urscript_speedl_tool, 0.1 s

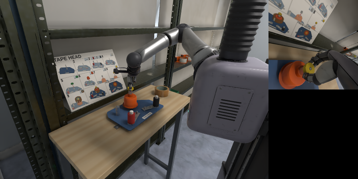R -13 327 745, 0 100 -1, -4 1 100, 25, tips 14 20 105, 21 57 105, 5 58 105, -8 36 47. Base. Camera 1370, 1 41 91, 100 -2 0

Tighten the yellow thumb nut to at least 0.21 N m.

speedl(in_tool([0.002, 0.003, 0.002, -0.03, -0.02, 2.04]), a=5)
rq_move(223)
set_thumb([-0.010, 0.003, 0.002])
set_index([0.000, 0.000, 0.000])
set_middle([0.000, 0.000, 0.000])
set_ring([0.000, 0.000, 0.000])
set_base([0.000, 0.000, 0.00])
